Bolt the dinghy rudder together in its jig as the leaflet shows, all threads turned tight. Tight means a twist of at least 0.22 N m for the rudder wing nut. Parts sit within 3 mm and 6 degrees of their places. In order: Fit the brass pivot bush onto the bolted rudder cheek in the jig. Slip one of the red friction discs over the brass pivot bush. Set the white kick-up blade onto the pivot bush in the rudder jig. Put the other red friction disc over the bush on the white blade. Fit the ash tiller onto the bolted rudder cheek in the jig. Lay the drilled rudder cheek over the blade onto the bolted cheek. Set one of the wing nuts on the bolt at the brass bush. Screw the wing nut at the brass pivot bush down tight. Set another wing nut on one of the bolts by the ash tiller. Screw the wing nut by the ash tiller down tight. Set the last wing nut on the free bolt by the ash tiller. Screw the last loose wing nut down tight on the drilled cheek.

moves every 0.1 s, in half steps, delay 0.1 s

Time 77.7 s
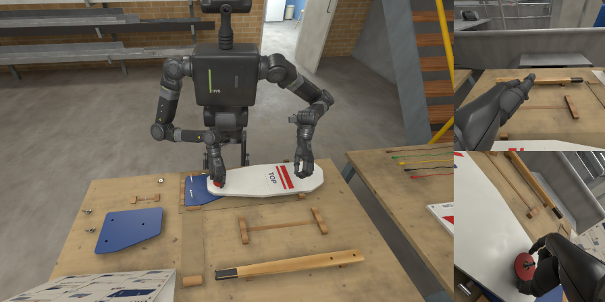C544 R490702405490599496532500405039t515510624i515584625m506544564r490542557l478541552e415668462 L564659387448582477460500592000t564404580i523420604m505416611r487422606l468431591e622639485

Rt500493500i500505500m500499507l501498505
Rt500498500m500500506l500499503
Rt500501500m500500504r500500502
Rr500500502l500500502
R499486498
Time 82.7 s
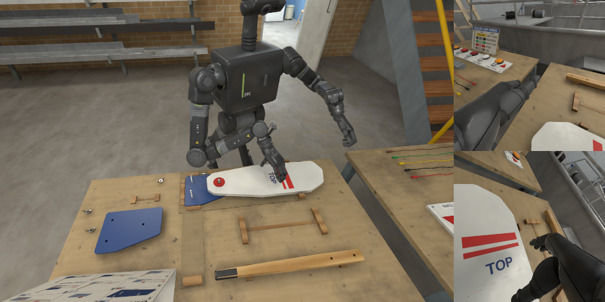C544 R553685406493599492574500433096t515488623i521606624m504606625r488607621l473603603e466668416 L627659426465582455421500561000t575430598i521410619m504429605r488431602l469435590e630639540

Lt442581525i494488505m502527471r502528469l508526476
Lt453548510i497496500m502513479r502514476l510516476
Lt476525498i498499500m501505491l506506485
Lt491510497m500502496r500501494
Lt493506498r500501496l502500496
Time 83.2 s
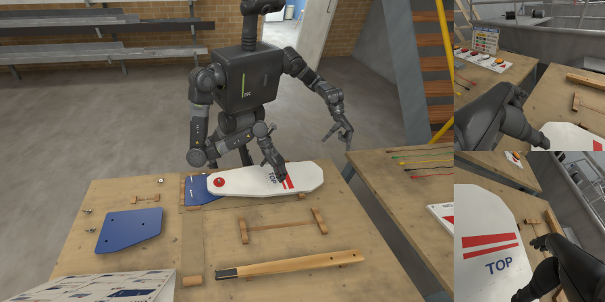C544 R553685406493599492574500433096t515488623i521606624m504606625r488607621l472604602e466668416 L627659426465582455421500561068t521510624i515396624m506456576r490459569l478461562e630639540

Li500498499r500501497l501500497
Li500499500l500500498
hold
hold
hold
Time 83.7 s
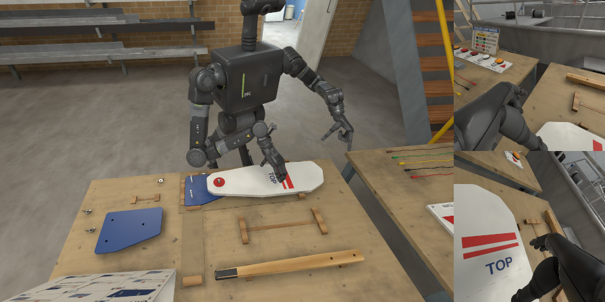C544 R553685406493599492574500433096t515488623i521606624m504606625r488607621l472604602e466668416 L627659426465582455421500561072t515513623i515394624m506457574r490460566l478461560e630639540

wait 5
R500500493t500502501i500499500r500499500
R501500464502508496500t500512502i500494501m500494500r500494500l500496502
R501500429505518492500t500517502i500489501m500488500r500488500l501491504
R500500401507524489500i500485501m500489500r500488500
R500500390508526486500t500509500i500487500m500489500r500488500l500496502
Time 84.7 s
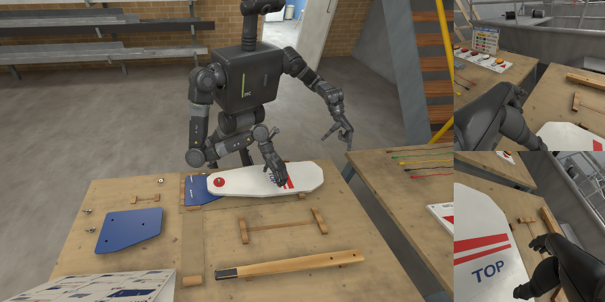C544 R554685394497600495567499425077t515503625i521594625m504596625r488596622l472597606e465667414 L627659426465582455421500561072t515513623i515394624m506457574r490460566l478461560e630639540

R501502384507528484500t500502500i500495500m500495500r500495500l500494503
R501502384507530484500t500503500i500497500m500495500r500495500l500493503e503488475
R501500384507530484500t500499500i500499500m499500500r500496500
R501500384506530487500t500504500i500497500m500499500r500497500
R501502384506528487500t500500499i500499500m500498500
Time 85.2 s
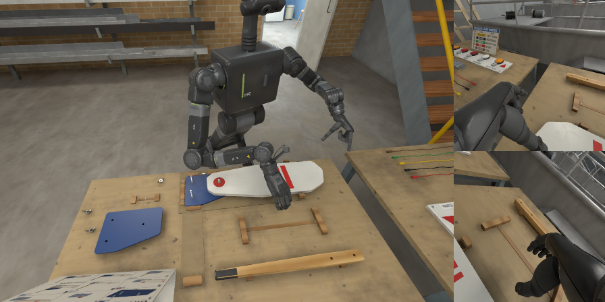C544 R555686365509600502545497411067t515506625i521587625m504590626r488587622l472589609e467664408 L627659426465582455421500561072t515513623i515394624m506457574r490460566l478461560e630639540

R499502385507528484500i500499500m500499500
R499500385507530484500t500505500i500497500m500497500
R500502387505530485500t500502500i500499500m500499500
R502504386505530485500t500499500i500501500m500498500
R501510388506528487500t500497500e539472464
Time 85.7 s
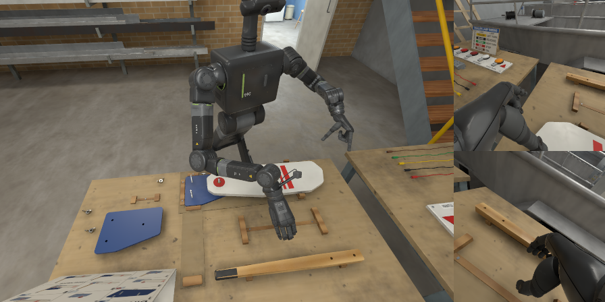C544 R556687335523597504520499402062t515509624i521585625m504587626r488587622l472589609e476660401 L627660426465582455421500561072t515513623i515394624m506457574r490460566l478461560e630639540

R501520396504518491500
R499530404
R501534422499502498500
R501528441
R502516468
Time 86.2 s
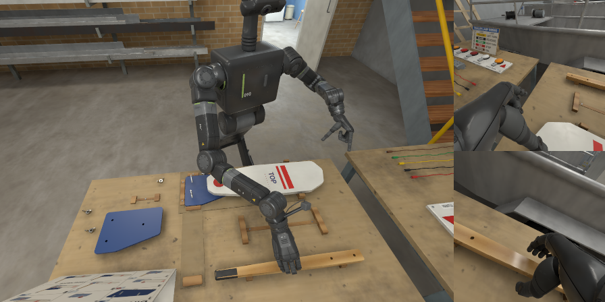C544 R557694312528596504512501401064t515507624i521586625m504587626r488587622l472589609e485651392 L627660426465582455421500561072t515513623i515394624m506457574r490460566l478461560e630639540

R498506489 L498498501
hold
R497500502
hold
hold
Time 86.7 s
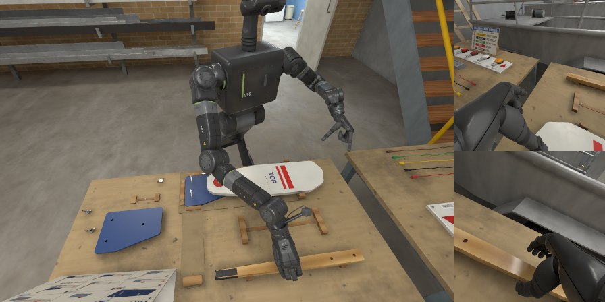C544 R557695311528596503512500401064t515507624i521586625m504587626r488587622l472589609e486651392 L627660426465582455421500561072t515513623i515394624m506457574r490460566l478461560e630639540

hold
R499500503
hold
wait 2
R497518499
R497540499
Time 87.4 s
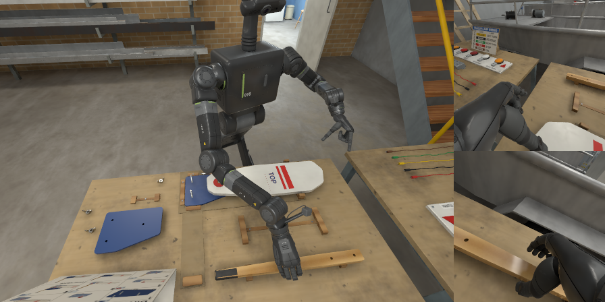C544 R557695311528596503512500401064t515507624i521586625m504587626r488587622l472589609e486651392 L627660426465582455421500561072t515513623i515394624m506457574r490460566l478461560e630638540

R496546500
R497536499498500501500
R500520500
hold
R497498499
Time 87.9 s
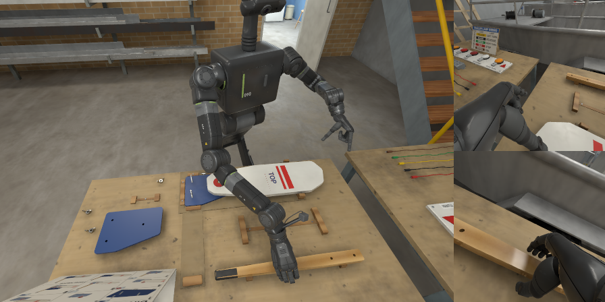C544 R557704311527596503512500401064t515507624i521586625m504587626r488587622l472589609e488652393 L627660426465582455421500561072t515513623i515394624m506457574r490460566l478461560e630638540

hold
hold
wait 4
Rt500505500i500495500m500495500r500495500l500495500 Lt500494502i500505502
Lt500489502i500511502
Rt500505500i500495500m500495500r500495500l500495500 Lt500489501i500511501
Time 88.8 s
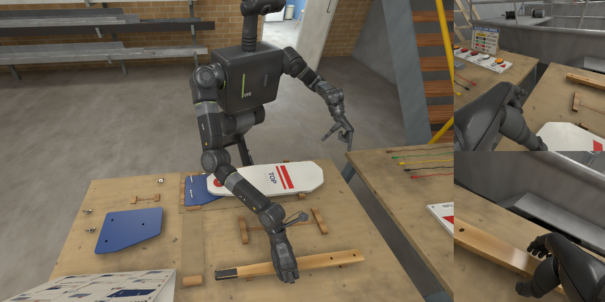C544 R556704311527596503512500401059t515509624i521584625m504584626r488585622l473586609e488652393 L627660426465582455421500561068t515510624i515397625m506457574r490460566l478461560e630638540

Rt500504500i500495500m500495500r500495500l500495500 Lt500491500i500506500
Rt500504500i500495500m500495500r500495500l500495500 Lt500491501i500509501m500500499r500500499l501500499
Rt500504500i500495500m500494500r500495500l500495500 Lt500501500i500502500m500499500r500500499l501500500
Rt500504500i500495500m500494500r500495500l500495500 Lt500498500i500502500
Rt500504500i500495500m500494500r500495500l500495500 Lt501483500i501515500m500500498r500500499l500500499
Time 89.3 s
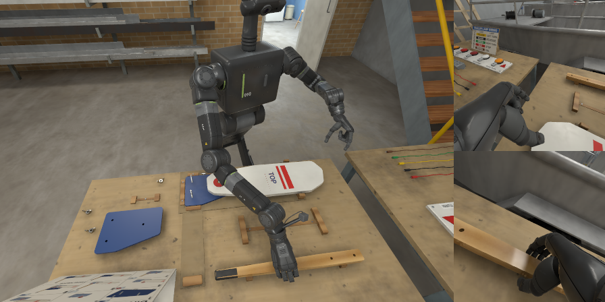C544 R556704311527596503512500401045t515516624i521576625m504576626r488577622l472578609e488652393 L627660426465582455421500561050t515498625i515410626m506456574r490460566l479461559e630638540

Rt500504500i500495500m500494500r500495500l500495500 Lt500501499i500500499m500501500r500500501l500500501
Rt500504500i500495500m500494500r500495500l500495500 Lt500500499i500501500r500500501l500500501
Rt500504500i500497500m500499500r500495500l500495500 Lt499508499i499491499m500500501l500500501
Rt500505500i500501500r500495500l500495500
Rt500501500r500495500l500495500
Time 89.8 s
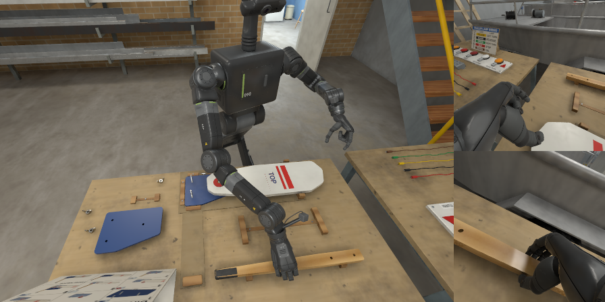C544 R556704311527596503512500401034t515521625i521570626m504570626r488569622l472570609e488652393 L627660426465582455421500561046t515495624i515412626m506457574r490460566l479461560e630638540

Rt501515497i500491498m500494498r500498499l500496500 Lt500501500i500499500
R497498499t503530490i499482495m500489496r500495499l501498500
Rt504541483i499477493m500487496r500494498l501497500
Ri499479493 L489500497500506496500
Rt504540483i499478493m501487496 L472502494497518492500
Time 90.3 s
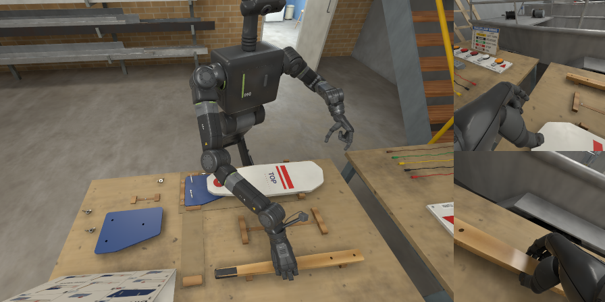C544 R556704311527596503512500401029t515524624i521568625m504568625r487568622l472567610e488652393 L627660426465582455421500561049t515497624i515410625m506457574r490460566l478461560e630638540

Rl500496499 L458502489497528488500
L452504483497532483500
Ri500477492 L451504481496534482500
L449504482495534484500
L446504482495536484500
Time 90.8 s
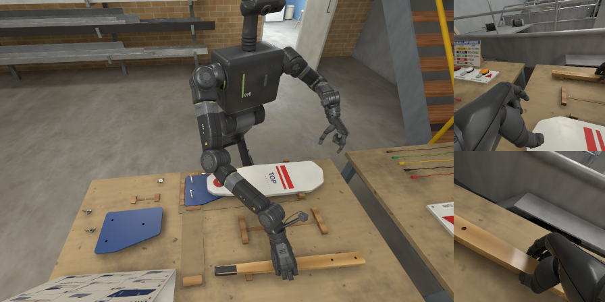C544 R556704311527596503512500401029t516524624i521568625m504568625r487567621l472565609e487652393 L616661422465586462440511579049t515497624i515410625m506457574r490460566l478461560e633637537

L446504482497534483500
L444504483496534482500
L443504484494536483500
R498486501 L441504485495536484500
R498466501 L440504488497534483500
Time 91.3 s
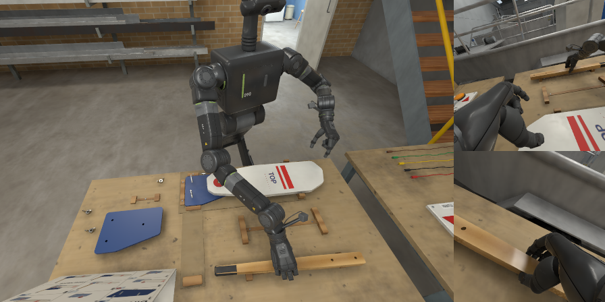C544 R556704311527596503512500401029t516524624i522568625m504567625r487567621l472565609e487652393 L602663418468590469470522593049t515497624i515410625m506457574r490460566l478461560e635639529

R496442505500496500500 L439504489497534483500
R488426515500486500500t501540483 L434504489495536484500
R479432527500476500500 L433504490495536484500
R473450536502468499500 L434504492494536483500
R471470537502462499500 L433504495496534482500
